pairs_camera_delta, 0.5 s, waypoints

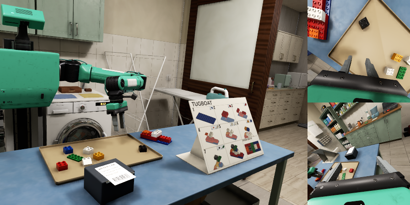R -559 21 695, 87 41 -29, -47 45 -76, 110. L -164 118 1070, 9 99 12, -42 15 -90, 43. Base. Camera 431, 8 -98 -20

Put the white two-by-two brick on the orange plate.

R: position x=-1 y=+0 z=-1 rotation rx=-0.1 ry=+0.0 rz=-0.1 | L: position x=-117 y=+41 z=-117 rotation rx=-4.0 ry=-0.4 rz=-9.1 | base forward=+0 left=+0 turn_left=+0.0
